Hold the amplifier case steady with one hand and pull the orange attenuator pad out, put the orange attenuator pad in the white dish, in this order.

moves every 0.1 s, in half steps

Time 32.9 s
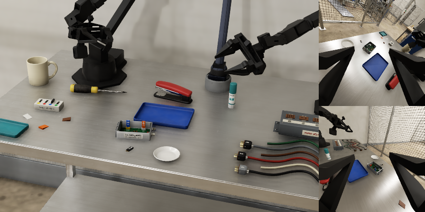C528 R459669677566508425427481434066 L552669631409533473462463585066

R498494498498500500460 L500482500499500504460
R504498489506494503460 L490480498513496508460
R513504476517484505460 L476478496532488512460
R523514453534472512460 L457480492558478517460
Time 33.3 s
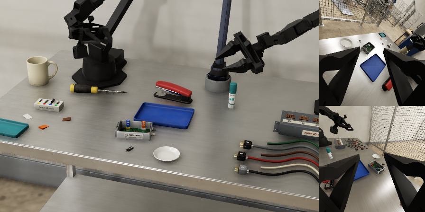C528 R460669675569512429431483430043 L550669631409533473460454579040

R532526435547462519500 L440490493580470519460
R541536420552456528500 L430498493596464522465
R547544413550454536500 L424506494604460523500
R547552409547456541500 L420510495607456524500
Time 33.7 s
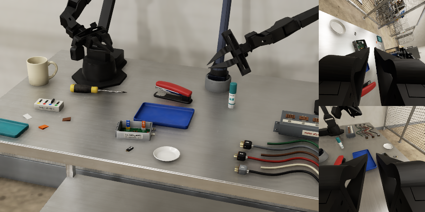C528 R466675664579540453449498414017 L541670630411538473454419538004

R548558407542458546500 L415514497613452525500
R548564405536460549500 L413520498618448524500
R551568402527462552500 L411526500618444524500
R553570402519466552500 L410534502616444521500
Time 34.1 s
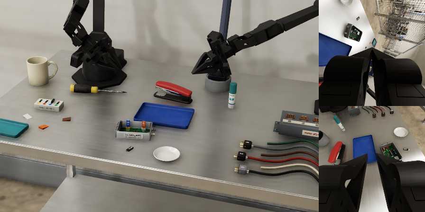C528 R473686651572566480468507406017 L528676629414545475464413466000

R556572405513470551500 L410540504614444521500
R558574407505472548500 L409548506616442521500
R559576411500474545500 L409558510618438520500
R560578417495476540500 L410566512614438519500
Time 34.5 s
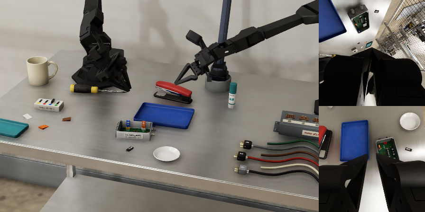C528 R481698638555583494480506402017 L515686630417552478493451413000

R556578429492480535500 L412574514605442515500
R551572442491482527500 L418576513587450514500
R542562459490486519500 L429570509561464511500
R532546471490488510500 L444552506537478509500
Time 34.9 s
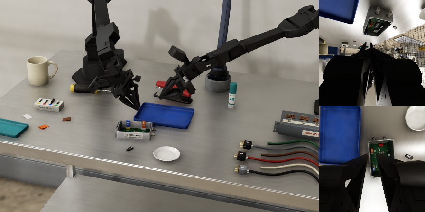C528 R488710631543590496489501401017 L504700631420557481520496402000

R520526481 L463526503519490508500
hold
hold
hold
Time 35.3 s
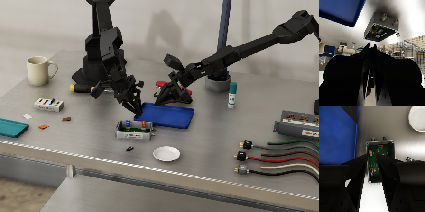C528 R489714630541591496491499400017 L501705631421558483523502403000

R511500496498500498500 L476494498
R516508501500502498500 L465514493499500504500
R520516504 L459536490497500506500
R518522503500502498500 L467548492
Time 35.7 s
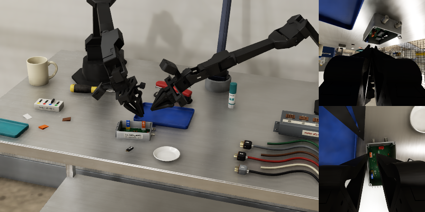C528 R491715630542591496491500400017 L497711631421558482523501403000

R514524503 L478552496497500504500
R510524502 L490548500498500502500
R506522501 L496538501
R504522501 L500530502500502500500
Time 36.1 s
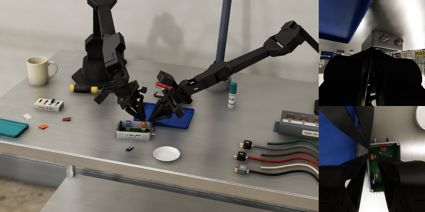C528 R492719630542591496490500400017 L496720630421558482523501403000

R502518498 L506540503501502494500
R502514498 L514560503502500488500
R502508498 L522584504505500485500
L528602505504500480500
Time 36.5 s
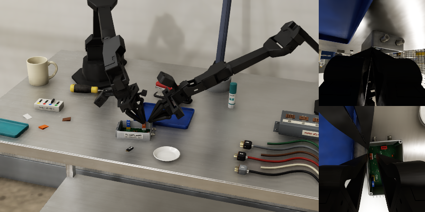C528 R492721630542591496491500400017 L496720630420558482522500403000

L529606507504500478500
L529606507
L529606507
hold
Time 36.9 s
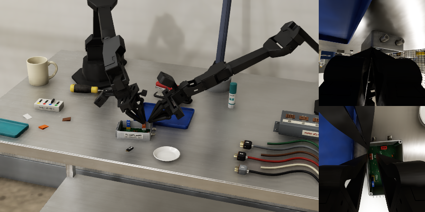C528 R492721630542591496491500400017 L496720630420557482522500403000

R502502500498500500484
hold
hold
hold
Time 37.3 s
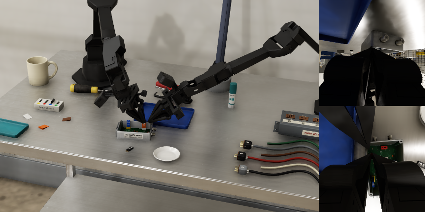C528 R492722630542591496491500400004 L496720630420557482522500403000

R500494498
R501476492496502499500
R500458488492502501500
R501446486
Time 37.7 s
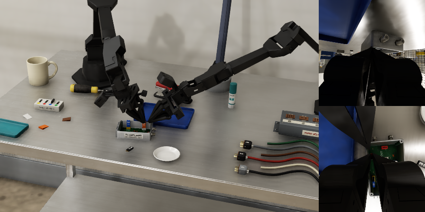C528 R492722630542591496490501401003 L496720630420557482522500403000

R501436484
R499426484
R499418484
R495416483487502496500
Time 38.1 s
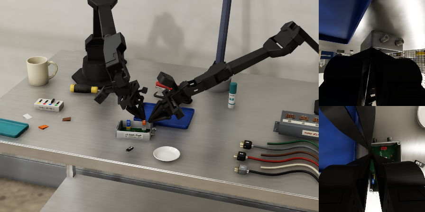C528 R492718630541591497490501401003 L496720630420557482522500403000

R491424482
R493436484
R495444485488502498500
R498450487
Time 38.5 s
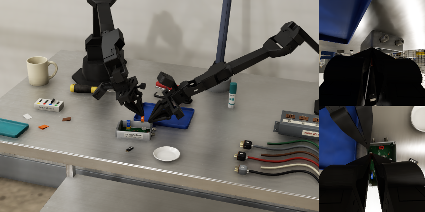C528 R491715630541591496490501401003 L496720630420557482522500403000

hold
R502452488 L527590507506500481500
R502446488 L511506504501500496500
R504436487 L498420500498500510500
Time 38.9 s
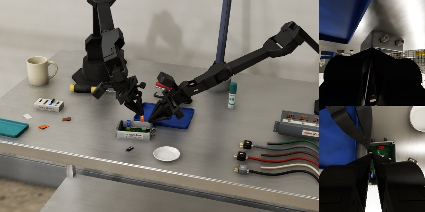C528 R490714630541591496489501401003 L496720630420557482522500403000

R509424483486502497500 L506384501499500506500
R515420476484504499500 L520360504500502500500
R524438458484508501500 L548340507501502494500
R534458439483510503500 L577342512502502490500
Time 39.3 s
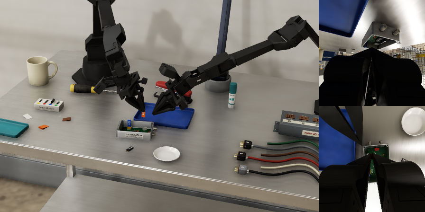C528 R492709627540591492486497401003 L501711631424563483521500402000

R543468419481512505500 L605360517503502486500
R552484406480514507500 L620380522503502486500
R557488399479514506500 L626398523502502488500
R560488395479514506500 L626412523502500490500
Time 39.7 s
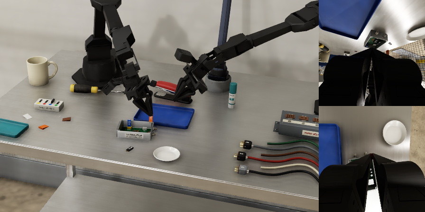C528 R499707614535592482479489403003 L518701634432572486520500402000

R560490393477514506500 L612422521501500494500
R558496393477514506500 L592430519499500496500
R553502398477514506500 L561440513
R549510409477516506500
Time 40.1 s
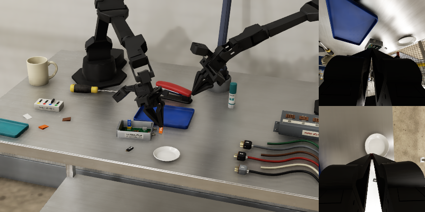C528 R506709599529591470472479407003 L532698637437576486520499402000

R537524432479514506500
R525532452480512507500
R516522470485508505500
R510506481 L502454502
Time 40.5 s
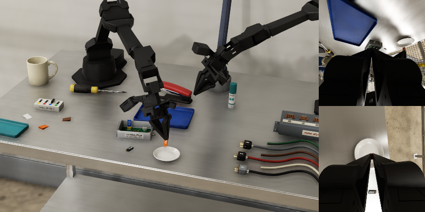C528 R510716592523589462467471410003 L533698637437577486520499402000

hold
hold
R507498495496498497500
R509510496
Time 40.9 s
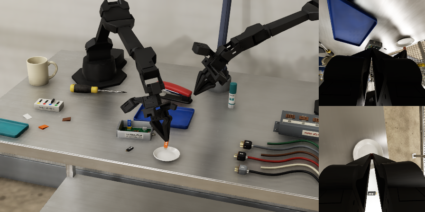C528 R510716591523589461466469411003 L533698637437577486520499402000

R511518498
R509524498498498498500
R506520499
R506514499
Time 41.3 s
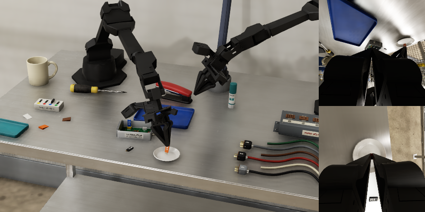C528 R511721591524589461467470411003 L533698637437577486520499402000

hold
hold
hold
hold
R504492499498500500527 L500454502498500510530
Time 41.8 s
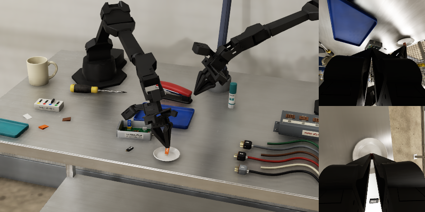C528 R511722591524589461467470411003 L533698637437577486520499402000

hold
hold
hold
hold
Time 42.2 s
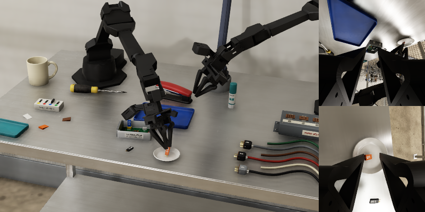C528 R511722591524589461467470411030 L533698637438577486520499402027

hold
R505482497496500497500
R506440491492500497500
R504396489489500494500
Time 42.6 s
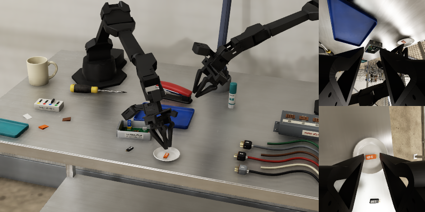C528 R511722591524589461467470411030 L533698637438577486520499402030

R492368497489502494500
R478346510
R466332528487502496500
R460340550489500496500
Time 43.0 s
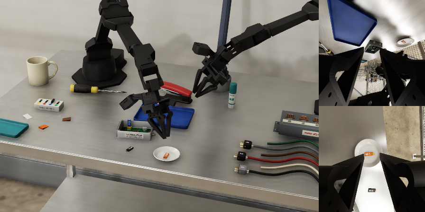C528 R509711593524589461466470411030 L533698637438577486520499402030

R462356562489498496500
R465372567489498494500
R466390561
R470406551
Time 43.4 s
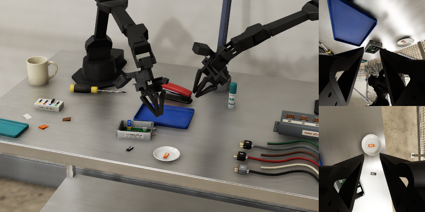C528 R503699603525589461467470411030 L533698637438577486520499402030

R477424534
hold
hold
hold
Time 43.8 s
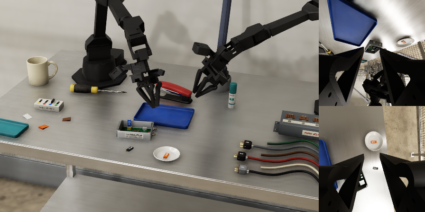C528 R501695607525589461467470411030 L533698637438577486520499402030

hold
hold
hold
hold
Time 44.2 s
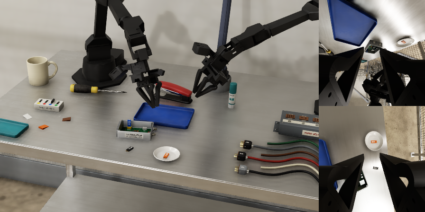C528 R501695607525589461467470411030 L533698637438577486520499402030

hold
hold
hold
